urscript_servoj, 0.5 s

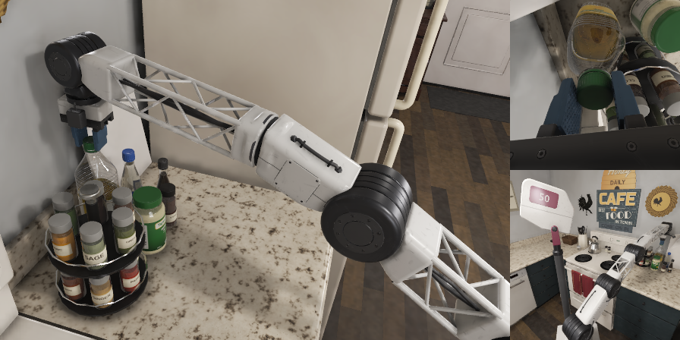R joints -34 55 1 29 0 96 77, 1014 668 284, 0 0 -100, -68 -73 0, 35. Camera 144 801 816, 68 -45 -58, -50 -86 9
servoj([-0.5924, 0.9543, 0.0118, 0.5019, -0.0023, 1.6738, 1.3442])
rq_move(159)

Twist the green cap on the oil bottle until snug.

servoj([-0.5917, 0.9671, 0.0006, 0.4829, -0.0012, 1.6939, 1.3410])
rq_move(102)
